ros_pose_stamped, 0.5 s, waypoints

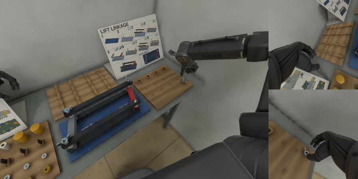R 503 -478 82, 0 1 -100, 21 -98 -1, 31, tips 12 18 105, 20 61 105, 5 61 105, -8 34 55, -18 33 50. L 515 289 223, 0 -1 -100, -95 33 0, 27, tips 12 -19 104, 20 -59 106, 5 -60 106, -8 -34 55, -18 -33 50. Base. Head -20 50. Camera 125 -27 540, 60 -22 -77, -34 -94 0
right_pose: {position: {x: 0.5028, y: -0.4775, z: 0.0821}, orientation: {x: -0.994, y: -0.106, z: -0.002, w: 0.003}}
right_gripper: {position: 0.0307}
right_thumb: {thumb_x: 0.0125, thumb_y: 0.0178, thumb_z: 0.1045}
right_index: {index_x: 0.0202, index_y: 0.0611, index_z: 0.1053}
right_middle: {middle_x: 0.0050, middle_y: 0.0610, middle_z: 0.1051}
right_ring: {ring_x: -0.0081, ring_y: 0.0339, ring_z: 0.0554}
right_little: {little_x: -0.0176, little_y: 0.0333, little_z: 0.0501}
left_pose: {position: {x: 0.5150, y: 0.2891, z: 0.2227}, orientation: {x: 0.581, y: -0.814, z: 0.002, w: 0.003}}
left_gripper: {position: 0.0274}
left_thumb: {thumb_x: 0.0124, thumb_y: -0.0194, thumb_z: 0.1041}
left_index: {index_x: 0.0202, index_y: -0.0593, index_z: 0.1056}
left_middle: {middle_x: 0.0054, middle_y: -0.0596, middle_z: 0.1057}
left_ring: {ring_x: -0.0080, ring_y: -0.0337, ring_z: 0.0555}
left_little: {little_x: -0.0183, little_y: -0.0331, little_z: 0.0498}
base: {forward: 0.0000, left: 0.0000, turn_left: 0.000}
head: {pan: -0.352, tilt: 0.869}

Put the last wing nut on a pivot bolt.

right_pose: {position: {x: 0.4925, y: -0.4905, z: 0.0552}, orientation: {x: -0.996, y: -0.089, z: 0.000, w: 0.000}}
right_gripper: {position: 0.0311}
right_thumb: {thumb_x: 0.0118, thumb_y: 0.0170, thumb_z: 0.1045}
right_index: {index_x: 0.0202, index_y: 0.0612, index_z: 0.1053}
right_middle: {middle_x: 0.0050, middle_y: 0.0617, middle_z: 0.1050}
right_ring: {ring_x: -0.0082, ring_y: 0.0339, ring_z: 0.0552}
right_little: {little_x: -0.0180, little_y: 0.0331, little_z: 0.0497}
left_pose: {position: {x: 0.5151, y: 0.2892, z: 0.2227}, orientation: {x: 0.581, y: -0.814, z: 0.002, w: 0.003}}
left_thumb: {thumb_x: 0.0125, thumb_y: -0.0191, thumb_z: 0.1042}
left_index: {index_x: 0.0202, index_y: -0.0588, index_z: 0.1056}
left_middle: {middle_x: 0.0053, middle_y: -0.0591, middle_z: 0.1056}
left_ring: {ring_x: -0.0080, ring_y: -0.0340, ring_z: 0.0546}
left_little: {little_x: -0.0178, little_y: -0.0329, little_z: 0.0493}
base: {forward: 0.0000, left: -0.0001, turn_left: 0.000}
